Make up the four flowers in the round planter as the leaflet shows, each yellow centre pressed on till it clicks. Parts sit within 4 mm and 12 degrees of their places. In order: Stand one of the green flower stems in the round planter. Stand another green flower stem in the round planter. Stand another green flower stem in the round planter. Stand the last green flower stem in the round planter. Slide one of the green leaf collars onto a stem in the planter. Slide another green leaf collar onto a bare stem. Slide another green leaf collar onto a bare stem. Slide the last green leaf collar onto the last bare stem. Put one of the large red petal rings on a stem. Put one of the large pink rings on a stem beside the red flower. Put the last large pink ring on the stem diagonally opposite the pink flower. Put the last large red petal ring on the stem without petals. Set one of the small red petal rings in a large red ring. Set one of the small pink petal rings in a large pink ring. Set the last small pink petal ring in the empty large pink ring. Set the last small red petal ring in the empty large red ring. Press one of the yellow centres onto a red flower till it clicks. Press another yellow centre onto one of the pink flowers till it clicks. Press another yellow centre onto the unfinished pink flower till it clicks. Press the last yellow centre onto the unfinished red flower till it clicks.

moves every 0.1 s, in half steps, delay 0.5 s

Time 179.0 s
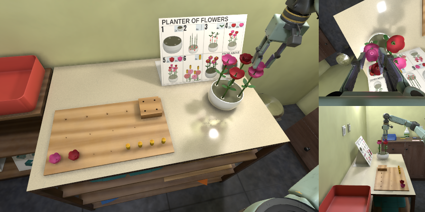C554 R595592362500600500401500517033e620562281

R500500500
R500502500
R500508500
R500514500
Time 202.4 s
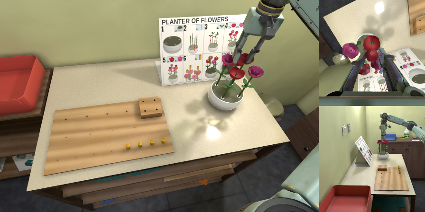C554 R577589365500600500401500517033e614560289

hold
R499502488501500502500
R497506475
R497508472
R496508478
R497512490
R499514496
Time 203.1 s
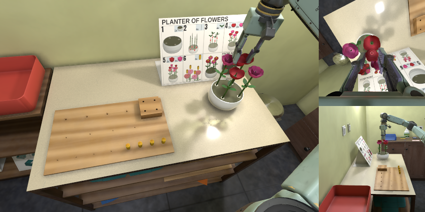C554 R577589365500600500401500517033e614560289

R500516500
R500514500
R500510500
hold
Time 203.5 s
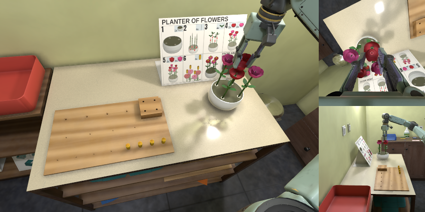C554 R576591360500600501401500517033e617561285

hold
hold
R500508500
R500514500
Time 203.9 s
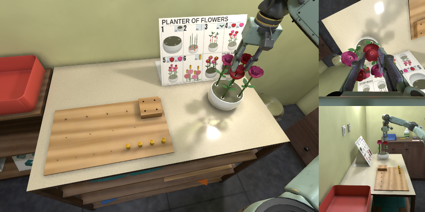C554 R576594359500600500401500517033e618563285

R500516500
R500510500
R500506500
hold
hold
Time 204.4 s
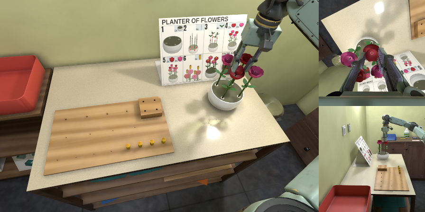C554 R576595359500600500401500517033e619563285

hold
R498500501500500500510
hold
hold
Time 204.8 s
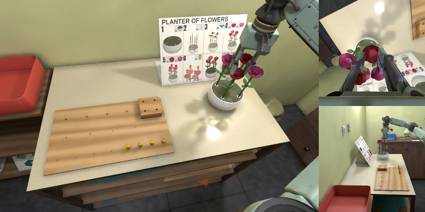C554 R576597359500600500401500517033e619565285

hold
hold
hold
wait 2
R500494500
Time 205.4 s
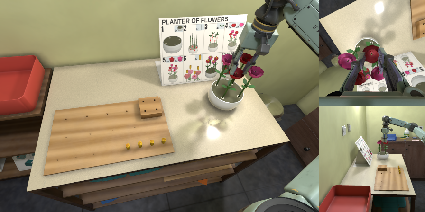C554 R576597360500600500401500517033e619565285

R500486500
R494482489
R484488472
R470500450
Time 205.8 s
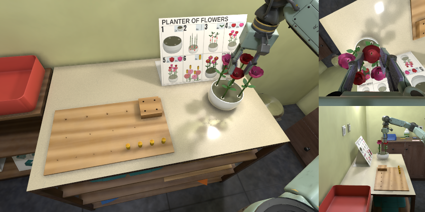C554 R576597359500600500401500517043e619565285

R456512431
R443524420
R432536418
R424544424
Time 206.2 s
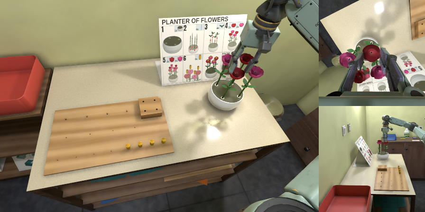C554 R576595359500600500401499517043e619564285

R420550435
R414554442e490500517
R413554447
R412556448
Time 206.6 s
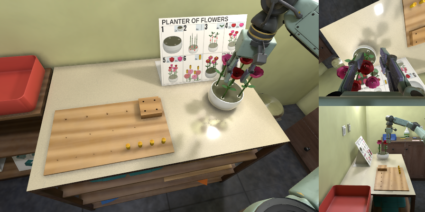C554 R567597346500600501401500517043e622564279

R413558453498500501500
R412560456
R409562455
R412562458
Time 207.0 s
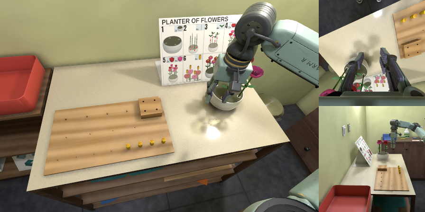C554 R551607331500600501401500517043e623565279

R415562463
R430560472
R450554483
R468546494
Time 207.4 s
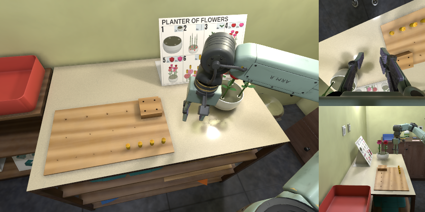C554 R533619321501600500401501517043e617564288

R485534504
R498520507
hold
hold
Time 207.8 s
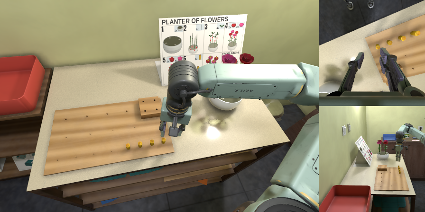C554 R516632313501600500401501517043e605565301

hold
hold
R500500500500500500483
hold
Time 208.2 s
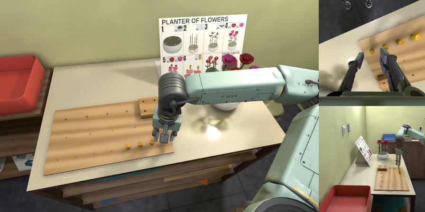C554 R512639313500600500401500517043e601567306

hold
hold
hold
hold
R500506500
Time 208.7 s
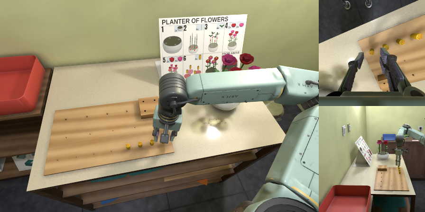C554 R512640313500600500401500517042e601568305

R500518500
R500524500
R500524500
R500518500
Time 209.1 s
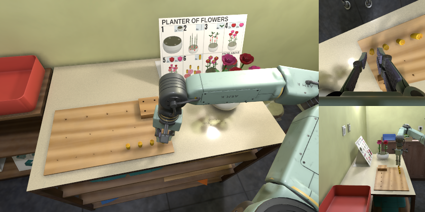C554 R512640313500600500401500517026e601568305

hold
hold
hold
R500500500500500500474
